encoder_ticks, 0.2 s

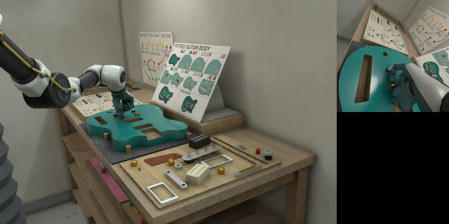R joints 39 1 54 8 -57 -13, 648 -223 893, 0 0 -100, 99 17 0, 2, tips 7 35 106, 28 59 108, 7 45 75, -10 41 67, -21 40 60. Torso joints 457. Base. Camera -462 -683 1272, 93 22 -30, 21 -98 -7
2489,2061,2668,2143,1404,1905,2,7,35,106,28,59,108,7,45,75,-10,41,67,-21,40,60,457,0,0,2048

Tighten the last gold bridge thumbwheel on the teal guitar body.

2489,2060,2668,2143,1404,1903,0,10,38,105,24,55,106,7,45,75,-10,41,67,-21,40,60,457,0,0,2048
